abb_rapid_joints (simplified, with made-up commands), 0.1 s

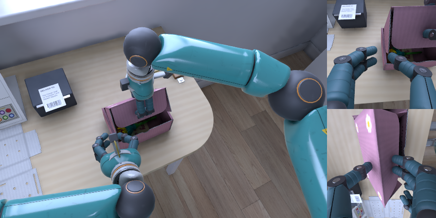R joints 137 42 -90 69 -73 87 55, 612 -43 161, 6 0 -100, -100 -1 -6, 35, tips 0 -25 144, 12 27 146, -12 28 146. L joints 120 55 -81 131 -138 93 11, 545 54 136, 78 -4 -62, -6 -100 -2, 19, tips 0 21 145, 12 -16 147, -12 -16 146. Torso joints 323. Base. Camera 309 84 746, 39 -28 -88, -41 -91 11
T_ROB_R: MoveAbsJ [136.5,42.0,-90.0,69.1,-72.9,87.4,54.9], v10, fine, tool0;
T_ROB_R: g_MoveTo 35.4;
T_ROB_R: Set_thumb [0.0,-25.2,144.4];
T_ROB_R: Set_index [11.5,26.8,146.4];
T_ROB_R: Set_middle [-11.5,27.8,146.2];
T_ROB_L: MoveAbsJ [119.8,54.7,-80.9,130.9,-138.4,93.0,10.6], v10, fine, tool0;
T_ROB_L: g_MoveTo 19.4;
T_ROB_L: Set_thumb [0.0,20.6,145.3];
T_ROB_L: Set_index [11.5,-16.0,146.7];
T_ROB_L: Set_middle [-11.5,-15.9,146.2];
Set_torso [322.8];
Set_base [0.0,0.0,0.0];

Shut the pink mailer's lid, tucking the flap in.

T_ROB_R: MoveAbsJ [136.8,45.4,-90.9,78.6,-78.1,81.8,58.6], v400, fine, tool0;
T_ROB_R: g_MoveTo 28.9;
T_ROB_R: Set_thumb [0.0,-22.1,143.5];
T_ROB_R: Set_index [11.5,22.8,146.4];
T_ROB_R: Set_middle [-11.5,24.1,145.2];
T_ROB_L: MoveAbsJ [120.0,66.3,-80.6,133.6,-132.4,82.7,-6.2], v500, fine, tool0;
T_ROB_L: g_MoveTo 17.4;
T_ROB_L: Set_thumb [0.0,17.6,145.3];
T_ROB_L: Set_index [11.5,-16.1,145.9];
T_ROB_L: Set_middle [-11.5,-16.3,146.2];
Set_base [0.1,0.0,0.0];
